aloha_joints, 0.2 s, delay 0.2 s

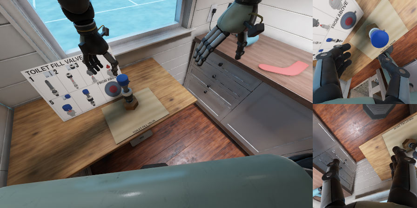R joints -19 146 41 108 -76 51 55, 461 -266 1210, 0 0 -100, 0 100 0, 126, tips 0 -75 145, 23 74 147, 0 74 147, -23 74 147. L joints 138 24 -125 98 -73 40 -140, 534 163 1132, 0 1 -100, -43 -90 -1, 69, tips 0 43 145, 23 -42 147, 0 -43 147, -23 -42 146. Torso joints 721. Camera 126 -9 1436, 57 -6 -82, -11 -99 0
[2.407, 0.425, -2.176, 1.704, -1.280, 0.703, -2.442, 0.55, 0.000, 0.043, 0.145, 0.023, -0.042, 0.147, 0.000, -0.043, 0.147, -0.023, -0.042, 0.146, -0.334, 2.555, 0.708, 1.878, -1.325, 0.891, 0.957, 1.00, 0.000, -0.075, 0.145, 0.023, 0.074, 0.147, 0.000, 0.074, 0.147, -0.023, 0.074, 0.147, 0.721]

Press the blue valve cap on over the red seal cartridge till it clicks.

[2.550, 0.496, -2.339, 1.716, -1.278, 0.786, -2.591, 0.54, 0.000, 0.044, 0.145, 0.023, -0.043, 0.147, 0.000, -0.042, 0.147, -0.023, -0.042, 0.146, -0.335, 2.556, 0.708, 1.877, -1.325, 0.890, 0.956, 1.00, 0.000, -0.075, 0.145, 0.023, 0.074, 0.147, 0.000, 0.074, 0.147, -0.023, 0.074, 0.147, 0.721]
